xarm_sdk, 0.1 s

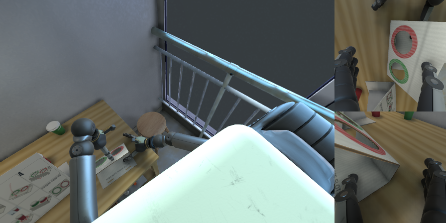R 503 0 26, 52 74 -43, 85 -51 15, 126, tips 0 -76 144, 23 74 147, 0 74 147, -23 74 147. L 503 84 164, 10 0 -99, -99 -7 -10, 126, tips 0 75 146, 23 -74 147, 0 -73 146, -23 -75 147. Base. Camera 110 -41 841, 48 -32 -82, -55 -83 0
right.set_servo_cartesian([503.2, -0.2, 26.2, 161.1, -62.7, 75.8])
right.set_gripper_position(850)
right.move_thumb(0.0, -76.2, 144.5)
right.move_index(23.0, 73.7, 146.7)
right.move_middle(0.0, 73.7, 146.7)
right.move_ring(-23.0, 73.7, 146.7)
left.set_servo_cartesian([502.7, 84.4, 163.7, -174.1, -0.2, -85.9])
left.set_gripper_position(850)
left.move_thumb(0.0, 74.7, 145.6)
left.move_index(23.0, -74.2, 146.6)
left.move_middle(0.0, -73.4, 146.5)
left.move_ring(-23.0, -74.6, 146.6)
base.move(0.0, 0.0, 0.0)

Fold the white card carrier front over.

right.set_servo_cartesian([502.4, -3.5, 10.8, 153.4, -59.6, 82.1])
right.set_gripper_position(789)
right.move_thumb(0.0, -68.7, 147.2)
right.move_index(23.0, 73.6, 146.8)
right.move_middle(0.0, 73.6, 146.8)
right.move_ring(-23.0, 73.6, 146.8)
left.set_servo_cartesian([475.2, 82.6, 132.2, -179.8, -0.2, -85.9])
left.move_thumb(0.0, 76.7, 144.5)
left.move_index(23.0, -74.0, 146.7)
left.move_middle(0.0, -73.7, 146.3)
left.move_ring(-23.0, -74.3, 146.7)
base.move(-0.1, -0.2, 0.0)
